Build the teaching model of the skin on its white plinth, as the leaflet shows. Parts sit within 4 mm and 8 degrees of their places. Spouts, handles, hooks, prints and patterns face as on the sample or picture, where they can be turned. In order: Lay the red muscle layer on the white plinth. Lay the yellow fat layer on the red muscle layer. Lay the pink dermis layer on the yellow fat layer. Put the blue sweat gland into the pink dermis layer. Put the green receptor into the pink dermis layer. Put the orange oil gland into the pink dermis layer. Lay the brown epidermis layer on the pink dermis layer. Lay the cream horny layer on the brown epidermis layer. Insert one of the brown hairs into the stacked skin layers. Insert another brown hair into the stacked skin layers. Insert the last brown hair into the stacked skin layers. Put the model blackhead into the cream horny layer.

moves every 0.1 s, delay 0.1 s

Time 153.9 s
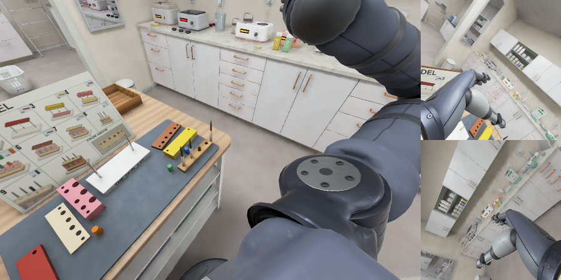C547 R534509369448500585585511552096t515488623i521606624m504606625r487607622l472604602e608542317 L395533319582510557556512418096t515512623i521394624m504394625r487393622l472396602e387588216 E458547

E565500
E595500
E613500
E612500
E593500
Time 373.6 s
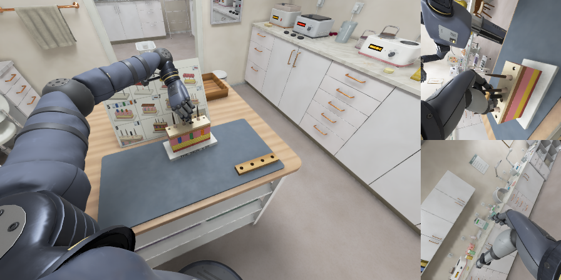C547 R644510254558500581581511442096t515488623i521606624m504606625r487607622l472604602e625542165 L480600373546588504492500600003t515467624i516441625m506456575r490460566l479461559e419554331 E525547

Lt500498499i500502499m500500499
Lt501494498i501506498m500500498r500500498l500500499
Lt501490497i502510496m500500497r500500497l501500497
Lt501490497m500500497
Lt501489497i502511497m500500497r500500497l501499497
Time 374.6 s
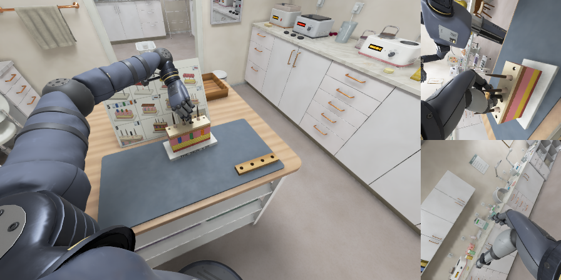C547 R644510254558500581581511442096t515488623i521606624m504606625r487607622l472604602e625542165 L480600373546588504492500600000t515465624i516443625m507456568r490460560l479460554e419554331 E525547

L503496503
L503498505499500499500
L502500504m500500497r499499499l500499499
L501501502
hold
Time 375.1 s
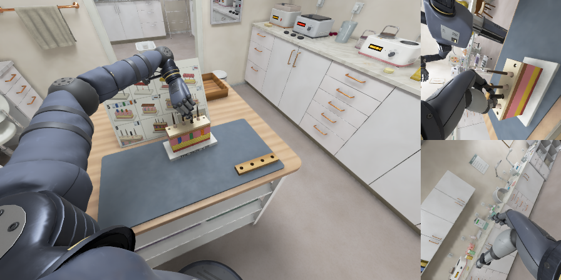C547 R644510254558500581581511442096t515488623i521606624m504606625r487607622l472604602e624541165 L481599375547588503492501600000t515465624i516443625m507456565r490459557l479460552e421554332 E525547

Lm500499499r500499499l500499499
hold
L500499500
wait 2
L500501500
L500503500
L500503500
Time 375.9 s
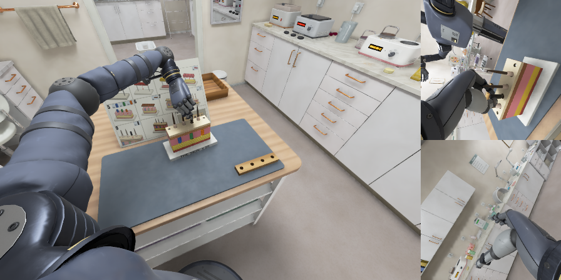C547 R644510254558500581581511442096t515488623i521606624m504606625r487607622l472604602e625542165 L481599375547588503492501600001t515465624i516443625m507455563r490458556l478458551e421554332 E525547

L500503500
L500503500
L500503499
L499503499
L499504500
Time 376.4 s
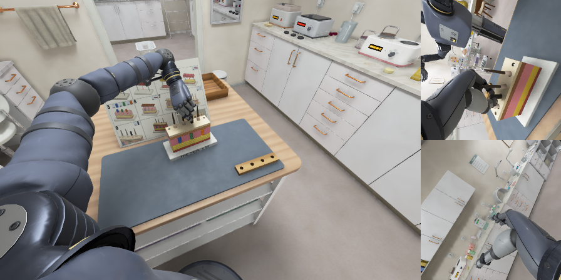C547 R644510254558500581581511442096t515488623i521606624m504606625r487607622l472604602e625542165 L481601375547588503492501600001t515465624i516443625m507455563r490458556l478458551e421555332 E525547

L500505500
L501505500
L500504500
L500504500
L500504500
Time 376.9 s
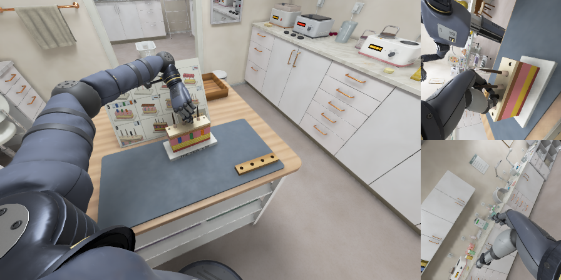C547 R644510254558500581581511442096t515488623i521606624m504606625r487607622l472604602e624542165 L481604375547588503492501600001t515465624i516443625m507455563r490458556l478458551e421556332 E525547

L500503500
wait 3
Lt501495498i501505498
Lt500501500i500501500
Lt500502500i500499500
Lt500503500i500497500
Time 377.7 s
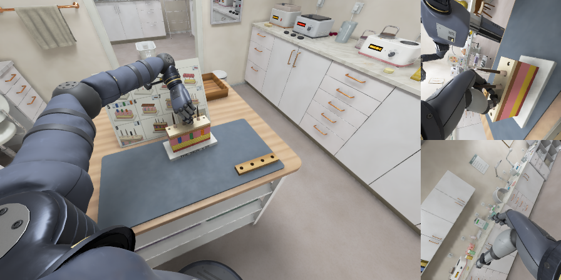C547 R644510254558500581581511442096t515488623i521606624m504606625r487607622l472604602e625542165 L481605375547588503492501600002t515466624i516442625m507455563r490458556l478458551e421557332 E525547

Lt500503500i499496500
Lt500503500i499496500
Li499496500m500500502r500501502l500501501
Lm500499504r500502506l501502505
Lm500501505l500501504
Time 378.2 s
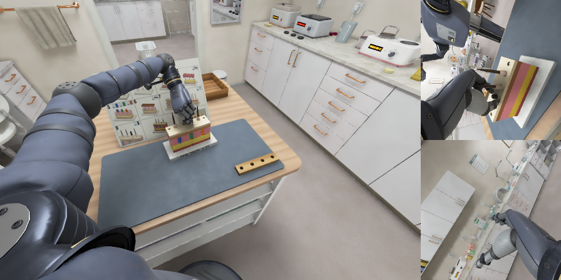C547 R644510254558500581581511442096t515488623i521606624m504606625r487607622l472604602e625542165 L481605375547588503492501600009t515470624i515437625m507455564r490458557l478459551e421557332 E525547

Lm499501508l500501503
Lr500500502l500500502
Lr500500502
Lm500500502r500500502
Lm500500502r500500502l500500502
Lr500500502
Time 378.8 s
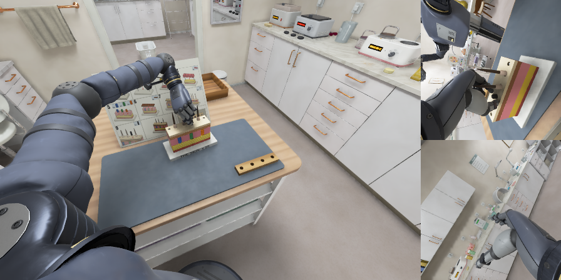C547 R644510254558500581581511442096t515488623i521606624m504606625r487607622l472604602e625542165 L481605375547588503492501600009t515470624i515436625m506456573r490460564l478460557e421557332 E525547

L499496500t500509500i500491500r500500502
L498490500t500515500i500485500l501500501
L497481500t500514500l501500501e497491500
L496472499e496487498
L493466496l500501501e492484495
L489464491
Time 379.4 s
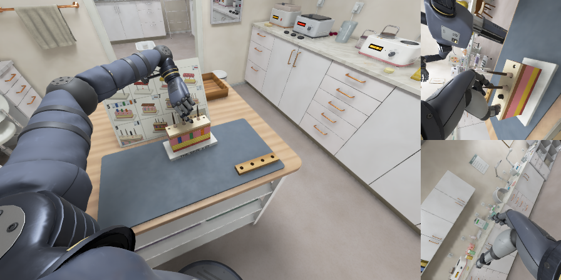C547 R644510254558500581581511442096t515488623i521606624m504606625r487607622l472604602e625542165 L480597375547588503492501600030t515484624i515421625m506456574r490460566l479460559e420553332 E525547

L482466484
L476471477
L473476474
L475479474
L480483479
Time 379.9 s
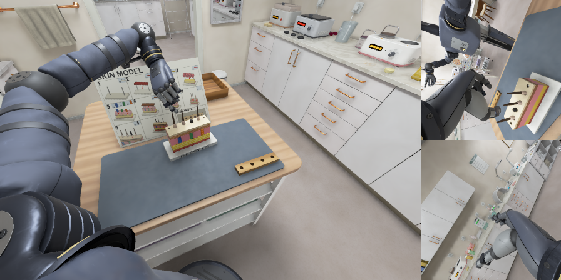C547 R644509254558500581581511442096t515488623i521606624m504606625r487607622l472604602e625542166 L471581366547588503492501600032t515486624i515421625m506456574r490460566l478461559e408547324 E525547

L486488485
L492493492
L496498497
hold
hold
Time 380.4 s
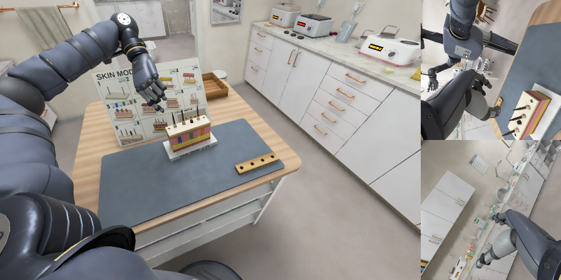C547 R644509254558500581581511442096t515488623i521606624m504606625r487607622l472604602e625542166 L463574358547588503492501600032t515486624i515421625m506456574r490460566l478461559e400547319 E525547

hold
hold
hold
hold
hold
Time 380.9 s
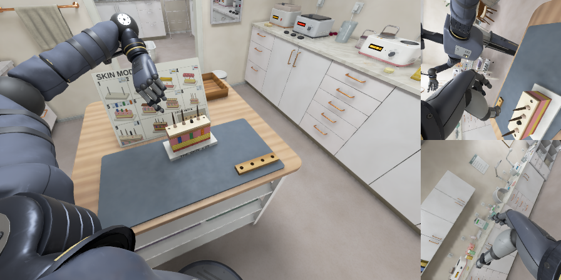C547 R644509254558500581581511442096t515488623i521606624m504606625r487607622l472604602e625542166 L463574358547588503492501600032t515486624i515421625m506456574r490460566l478461559e400547319 E525547

hold
hold
hold
hold
hold
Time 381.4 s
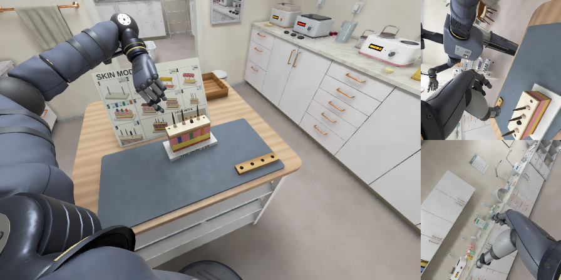C547 R644509254558500581581511442096t515488623i521606624m504606625r487607622l472604602e625542166 L463574358547588503492501600032t515486624i515421625m506456574r490460566l478461559e400547319 E525547

done
